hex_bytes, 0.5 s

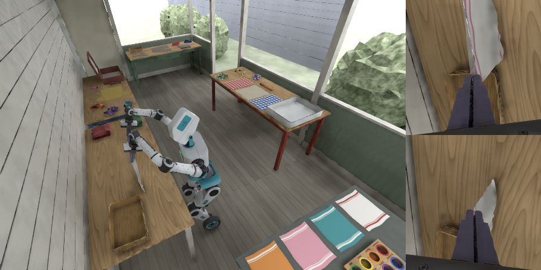R -703 1085 1295, -24 94 -25, 88 32 36, 1. L -600 1088 1035, -33 94 -4, 88 32 35, 2. Base. Camera 1506, -3 64 77, 100 5 0

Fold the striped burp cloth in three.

7E260863E93280C7E4FFF81060C6408FF7FC822F69800800800
